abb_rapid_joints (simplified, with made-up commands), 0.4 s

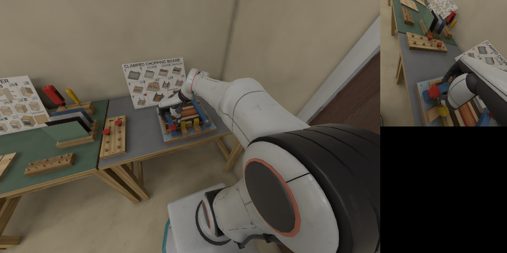R joints 6 -13 122 22 57 -84, 508 67 111, 2 0 -100, 73 68 2, 21, tips 15 39 175, 22 101 178, 9 62 105, -14 57 94, -30 56 84. Torso joints 369. Base. Head -19 47. Camera 17 130 595, 65 -22 -73, -33 -94 0
MoveAbsJ [6.2,-12.7,122.5,21.9,57.3,-84.1], v10, fine, tool0;
g_MoveTo 21.3;
Set_thumb [15.4,38.6,175.0];
Set_index [21.7,101.0,177.7];
Set_middle [8.8,61.5,105.4];
Set_ring [-13.9,57.2,93.6];
Set_little [-30.0,55.6,84.4];
Set_torso [368.8];
Set_base [0.0,0.0,0.0];
Set_head [-19.1,46.8];

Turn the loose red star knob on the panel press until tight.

MoveAbsJ [6.9,-16.7,126.0,20.9,59.5,-85.3], v80, fine, tool0;
g_MoveTo 19.5;
Set_thumb [21.1,34.6,176.4];
Set_index [21.6,89.6,177.8];
Set_middle [8.7,61.9,105.3];
Set_ring [-14.0,57.2,93.5];
Set_little [-29.7,55.8,83.6];
Set_base [0.0,-0.1,0.0];
